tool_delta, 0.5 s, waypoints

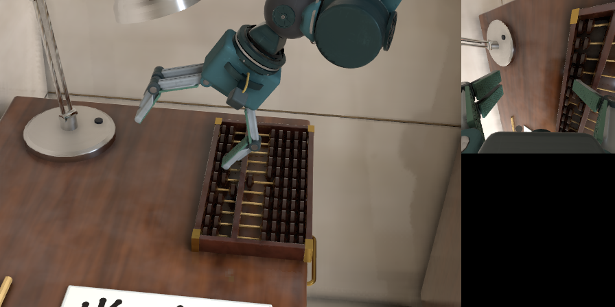R -54 759 1085, -54 84 5, 83 54 -8, 163. Camera 830, 2 59 81, 100 -4 0

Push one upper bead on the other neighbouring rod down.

R499514492500500500499
